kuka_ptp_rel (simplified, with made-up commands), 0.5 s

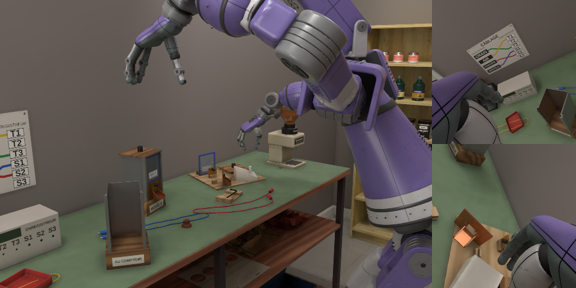R joints 90 74 -78 72 103 -42 -42, 540 -493 159, 5 -15 -99, 88 47 -3, 35, tips 15 22 124, 21 72 125, 4 72 125, -12 72 122. L joints 34 112 21 102 107 -78 19, 424 397 529, 0 0 -100, -100 0 0, 96, tips 15 12 123, 21 -106 124, 4 -106 125, -13 -107 122. Torso joints 444. Base. Camera -106 1231 611, 41 -88 -23, -91 -42 -2

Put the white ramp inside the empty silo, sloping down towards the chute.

R: PTP_REL {A1 -7.85, A2 -7.41, A3 3.67, A4 -14.94, A5 9.58, A6 2.08, A7 -16.41}
R: GRIP(34.9)
